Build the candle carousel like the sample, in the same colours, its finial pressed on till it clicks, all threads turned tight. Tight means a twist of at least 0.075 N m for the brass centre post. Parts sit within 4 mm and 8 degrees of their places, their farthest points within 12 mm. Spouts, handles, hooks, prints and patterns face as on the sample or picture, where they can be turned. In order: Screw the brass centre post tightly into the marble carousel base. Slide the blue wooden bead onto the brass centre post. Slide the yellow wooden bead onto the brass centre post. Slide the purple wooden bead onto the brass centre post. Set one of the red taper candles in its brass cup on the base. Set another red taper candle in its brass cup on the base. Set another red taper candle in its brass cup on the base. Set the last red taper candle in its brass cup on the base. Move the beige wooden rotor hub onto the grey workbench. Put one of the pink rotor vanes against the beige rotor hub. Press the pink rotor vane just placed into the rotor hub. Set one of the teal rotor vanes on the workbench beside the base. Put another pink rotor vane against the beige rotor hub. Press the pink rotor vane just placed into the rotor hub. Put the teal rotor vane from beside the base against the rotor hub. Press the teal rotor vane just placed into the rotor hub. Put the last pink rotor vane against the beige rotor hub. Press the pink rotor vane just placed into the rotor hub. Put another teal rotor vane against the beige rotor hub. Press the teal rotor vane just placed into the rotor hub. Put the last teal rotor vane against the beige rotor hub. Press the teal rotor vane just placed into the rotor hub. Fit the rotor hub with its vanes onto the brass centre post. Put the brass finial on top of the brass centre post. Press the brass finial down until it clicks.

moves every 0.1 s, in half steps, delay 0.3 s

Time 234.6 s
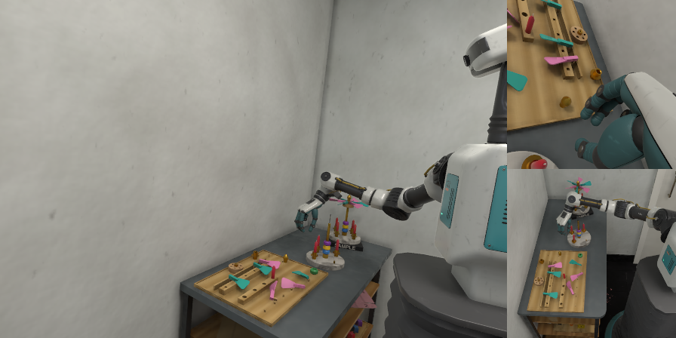C506 R567597565500600494404498473023t515528624i524565625m506566625r490540566l479539559e641550516

R426516419503506501500
R431516416503506501500
R437518410503506501500
R444520407503506501500
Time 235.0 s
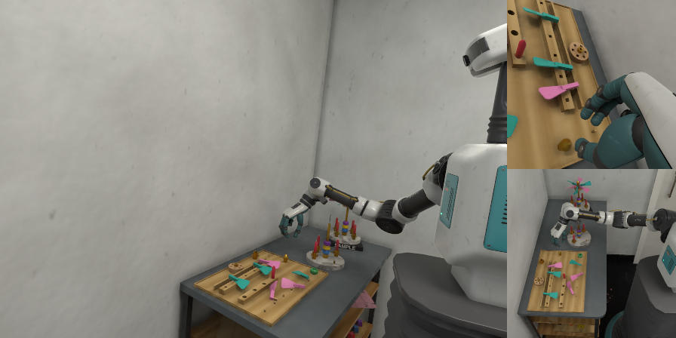C506 R549600550500600497403499476023t515528624i524565625m506566625r490540566l479539559e633562508

R457522404502506499500
R471524400502504499500
R486522409503504501500
R497518423
